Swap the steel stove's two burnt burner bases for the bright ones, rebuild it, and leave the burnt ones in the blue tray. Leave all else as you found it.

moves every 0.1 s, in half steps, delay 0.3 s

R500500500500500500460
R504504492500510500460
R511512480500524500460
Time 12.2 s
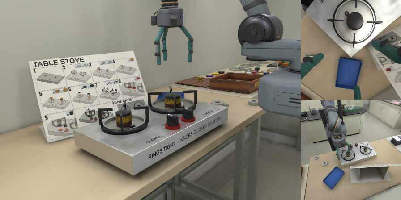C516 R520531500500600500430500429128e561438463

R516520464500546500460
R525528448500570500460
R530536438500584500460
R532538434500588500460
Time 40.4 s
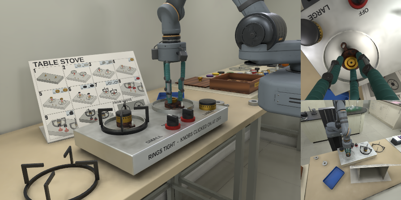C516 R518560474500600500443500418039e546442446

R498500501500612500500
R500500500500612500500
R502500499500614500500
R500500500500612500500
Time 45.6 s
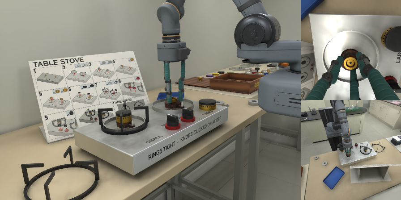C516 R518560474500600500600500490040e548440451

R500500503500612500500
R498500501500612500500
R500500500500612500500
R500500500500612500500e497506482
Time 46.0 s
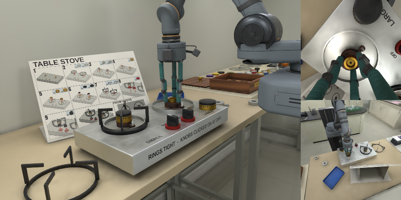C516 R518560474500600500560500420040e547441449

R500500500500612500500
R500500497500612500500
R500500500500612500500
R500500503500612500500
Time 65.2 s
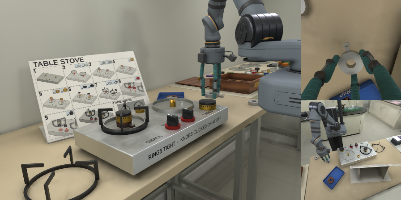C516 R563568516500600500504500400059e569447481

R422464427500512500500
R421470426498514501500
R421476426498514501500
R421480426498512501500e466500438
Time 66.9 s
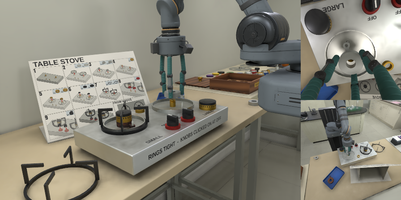C516 R518554474500600500476500403059e548440443

R499530498
R500528500
R502524499
R500518500
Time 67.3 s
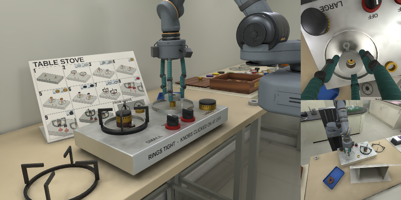C516 R518558474500600500473500404059e547442445

R500512500
hold
hold
R500502500500500500511
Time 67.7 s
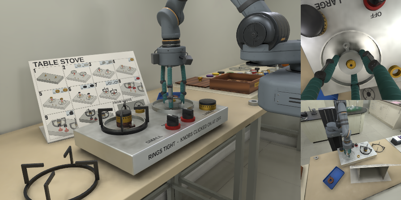C516 R518564474500600500473500404059e544444447

hold
hold
hold
hold
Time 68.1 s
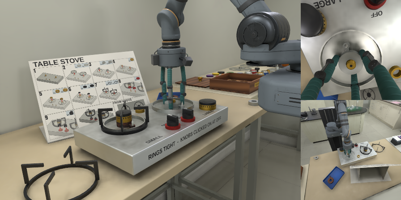C516 R518564474500600500473500404061e544445447

hold
R500490500
R500478500
R500470500
R499466498500498500482
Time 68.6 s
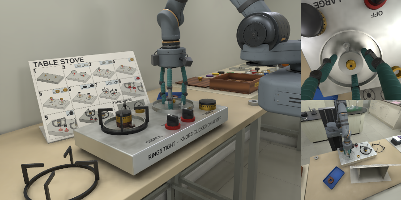C516 R518565474500600500473500404070e544445447

R493460497500490500500
R481458494500480500500
R458472488500462500500
R436490481500448500500
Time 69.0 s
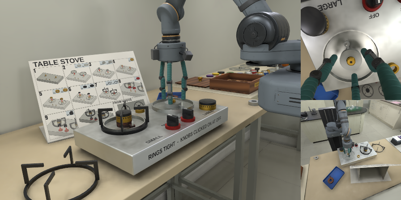C516 R518559474500600500474500403069e546442445

R420504476499442498500
R412512471499440498500
R417518472498440501500
R428520477500444503500
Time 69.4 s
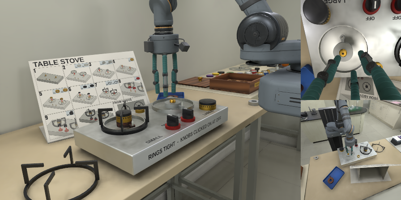C516 R510553472500600500500500400052e545441442

R447520483500452503500
R466518490500462503500
R482510495500478503500
hold
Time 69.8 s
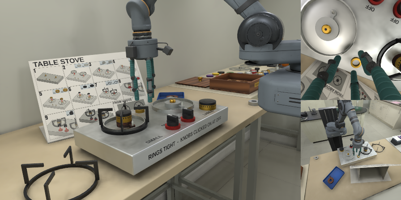C516 R492556466501600500542499409052e533448443

hold
hold
R503512500500504500492
R503524500
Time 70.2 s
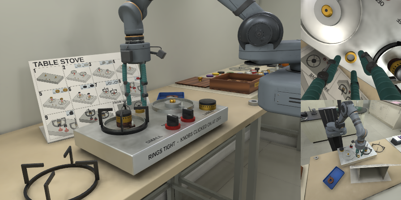C516 R487558465500600500558500419052e530450443

R501530502
R501526502500502500500
R500520500
R500512500501500502460
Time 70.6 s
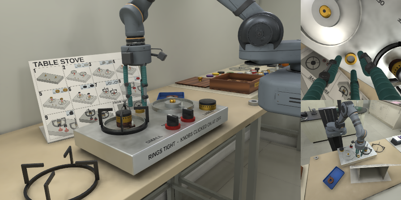C516 R488561465500600500557500418045e529451444

R500506500501498502460
R500502500500498500460
hold
R500500500500498500500
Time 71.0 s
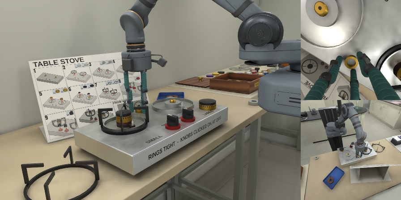C516 R488565465500600500556500417041e527453444

hold
hold
R500486500
R503470500500498500500
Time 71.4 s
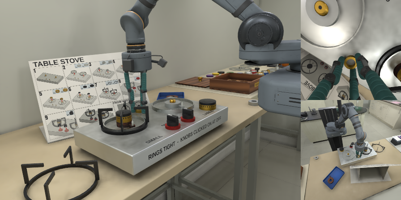C516 R488565465500600500557500418032e527453444

R519456506500486500500
R541452513500470500500
R572458523500446500500
R594470530499426498500e566460507
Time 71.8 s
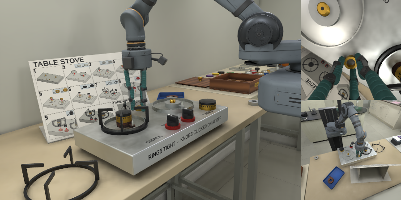C516 R488562465500600500558500419032e529451444

R602482531499418498500
R595492528500420497500
R572506523500430497500
R545516515500446497500
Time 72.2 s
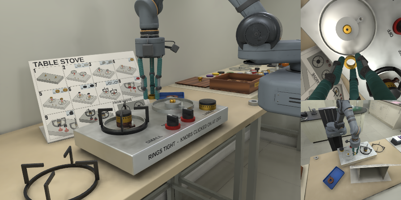C516 R502554469499600500584501445032e541443445

R519514506500468497500
hold
hold
R500500500
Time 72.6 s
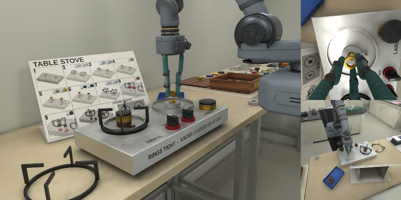C516 R518554474499600500600501493032e550439448

R500502500
R500514500
R499524498
R499524498
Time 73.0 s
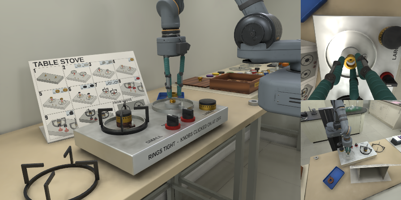C516 R518555474500600500600500499032e550439449

R500516500
hold
R501504502
hold
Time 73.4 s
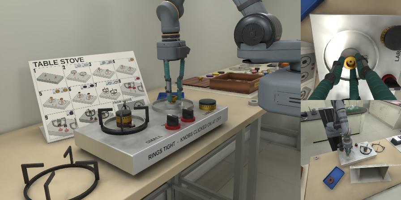C516 R518559474500600500600500498032e548440450

hold
R501504502500508500500
R501504502500518500500
R501504502500534500500
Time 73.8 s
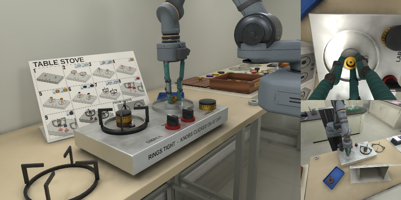C516 R518560474500600500600500498032e547440451

R501504502500550500500
R501504502500556500500
R501504502500560500500
R501504502500580500500
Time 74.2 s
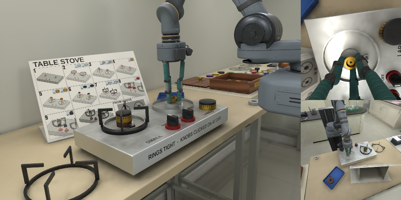C516 R518560474500600500598500481032e547441450

R501504502500600500500
R501504502500608500500
R501504502500610500500
R501504502500612500500
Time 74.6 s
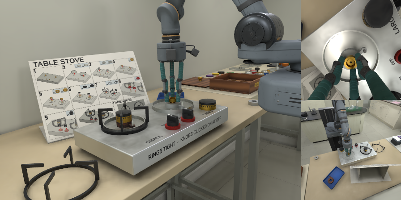C516 R518560474500600500575500434032e547441449

R501504502500612500500
R501504502500612500500
R501504502500612500500e496510488
R501504502500610500500
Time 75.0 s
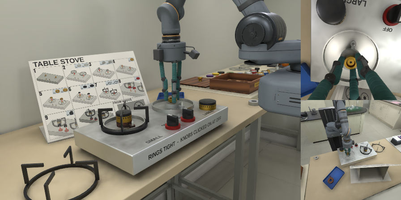C516 R518560474500600500504500400032e546442447

R501504502500610500500
R501504502500612500500
R501504502500612500500
R501504502500612500500
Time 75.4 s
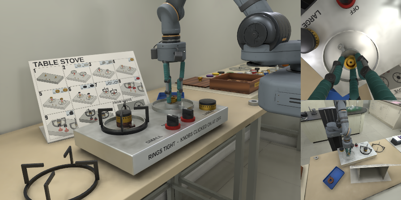C516 R518560474500600500430500428032e546443445

R501504502500612500500
R500504500498610501500
R500504500498610501500
R500502500500612500500
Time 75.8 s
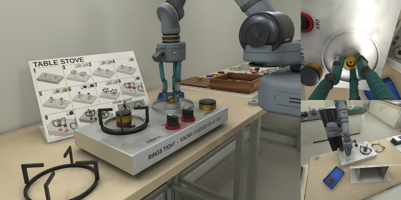C516 R518560474500600500400500502032e546444443

R500502500500612500500
R500502500498612501500
R501502502498610501500
R500502500500610500500
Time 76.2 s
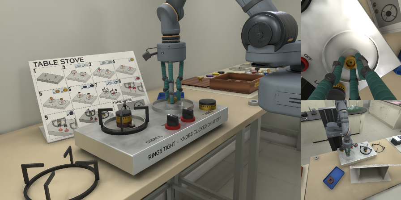C516 R518560474500600500432500574032e546445442

R500500500500604500510
R500500500498570501508
R500500500500532500500
hold
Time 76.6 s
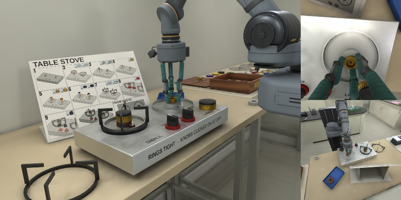C516 R518560474500600500506500600032e546446441

hold
hold
hold
hold
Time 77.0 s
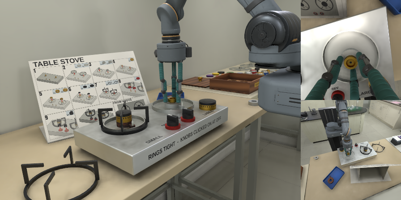C516 R518560474500600500529500596040e546446440

R500500500500454500500e500504497
R500500500500408500500
R500500500500390500500
R501500502500388500500
R500500503500388500500
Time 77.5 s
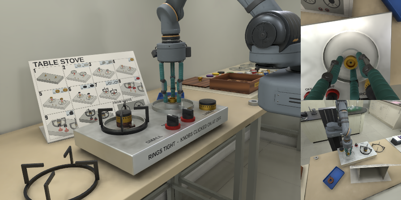C516 R518560474500600500507500600040e546447440

R500500500500388500500
R500500500500388500500
R500500500500388500500
R500500500497388500500
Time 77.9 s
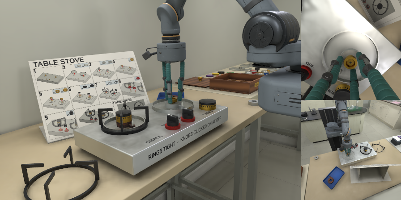C516 R518560474500600501431500573040e546445441

R500500500497388500500
R500500500500388500500
R502500499501388502500
R502500499500386500500
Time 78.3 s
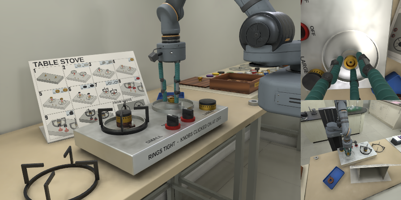C516 R518560474500600500400500498040e546444443

R500500500500386500500
R498502501500388500500
R500500500500388500500e499500506
R500500500499388498500
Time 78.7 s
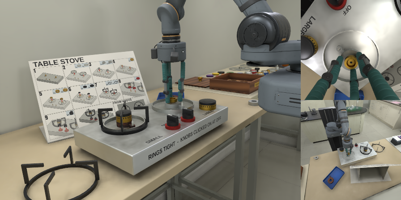C516 R518560474500600500435500424040e546443445

R500500500500388500500
R501502502500388500500
R501500502500388500500
R502500499500388500500
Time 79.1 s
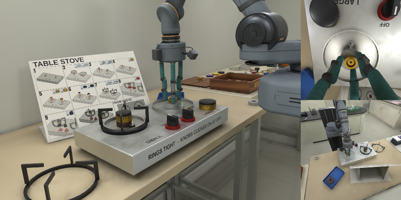C516 R518560474500600500512500401040e546442446

R499500498500388500500
R500500500500388500500
R500500500500394500461
R500500500500430500500
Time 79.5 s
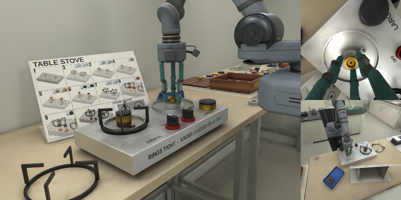C516 R518560474500600500582500442040e547441449

R500500500499470498500
R500500500500492500500
hold
R501500502500500500500
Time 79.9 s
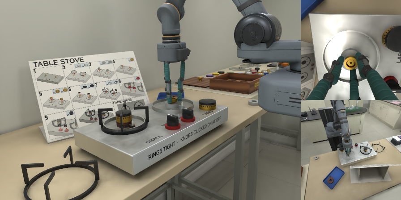C516 R518560474500600500600500501034e547440451

hold
hold
hold
R501500502500546500500
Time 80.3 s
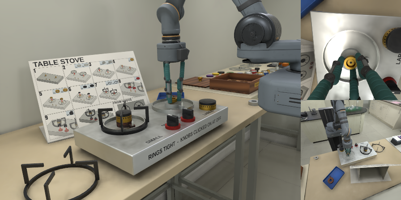C516 R518560474500600500600500503033e547440451

R501500502500592500500e495504486
R501500502500612500500
R501500502500614500500
R501500502500612500500
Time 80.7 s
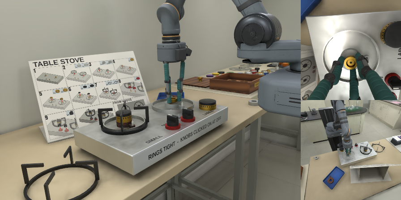C516 R518560474500600500598500481033e547440451

R501500502500612500500
R501500502500612500500
R501500502500612500500
R501500502500614500500
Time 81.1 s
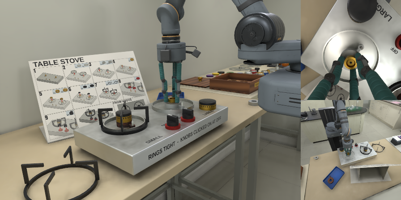C516 R518560474500600500552500415033e546441448

R501500502500614500500
R501500502500612500500
R501500502500612500500
R501500502500612500500
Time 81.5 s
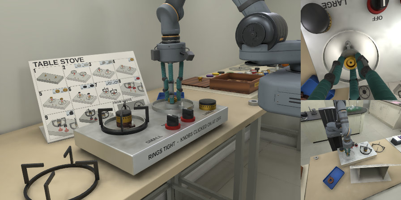C516 R518560474500600500471500404033e546442446

R501500502500612500500e501508487
R501500502500614500500
R500500500500614500500
R501500502500612500500
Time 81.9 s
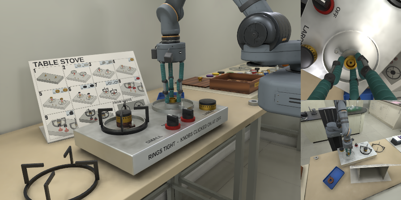C516 R518560474500600500410500457033e546443445

R501500502500612500500
R500500500500612500500
R500500500500612500500
R500500500500612500500
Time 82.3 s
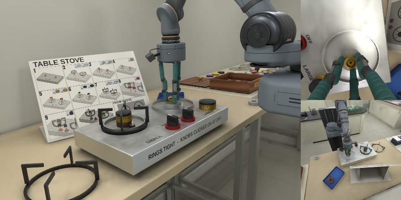C516 R518560474500600500407500538033e546445443

R500500500500614500500
R500500500500614500500
R500500500500606500510
R500500500500570500506
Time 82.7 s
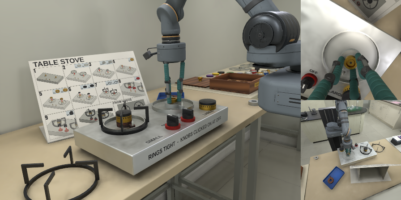C516 R518560474500600500466500594033e546446442

R500500500500530500500
R498500501500508500500
hold
R500500500
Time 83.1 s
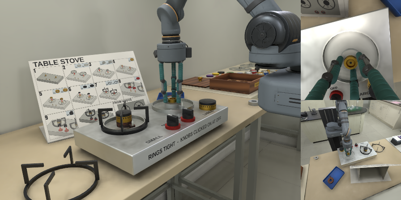C516 R518560474500600500528500596039e546447441

hold
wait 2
R500500500500454500500
R500500500500408500500
R500500500500390500500
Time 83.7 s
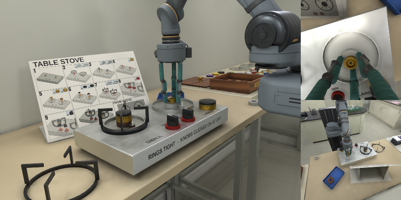C516 R518560474500600500529500596039e546447441

R500500500500388500500e500498500
R500500500500388500500
R500500500500388500500
R500500500500386500500
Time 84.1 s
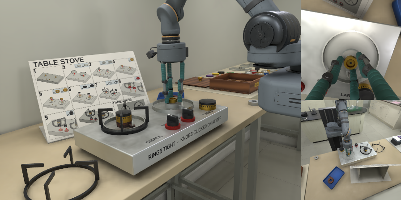C516 R518560474500600500477500597039e546446441

R501500502500386500500
R500500500500388500500
R502500499498388501500
R500500500498388501500
